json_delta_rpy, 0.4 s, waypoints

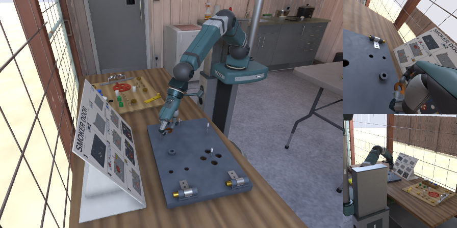R 490 -583 89, -1 0 -100, 58 -81 -1, 13, tips 17 27 107, 17 66 108, 6 45 63. Base. Camera 1108 -793 581, -80 28 -53, 33 94 1

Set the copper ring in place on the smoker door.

{"arm": {"position": {"x": 57.4, "y": -4.2, "z": -35.1}, "rotation": {"roll": 0.1, "pitch": -0.4, "yaw": 3.0}, "grip": 0.00, "thumb": {"thumb_x": 0.9, "thumb_y": 6.7, "thumb_z": -2.6}, "index": {"index_x": 1.1, "index_y": -5.9, "index_z": -2.6}, "middle": {"middle_x": 0.0, "middle_y": 0.1, "middle_z": 0.0}}}
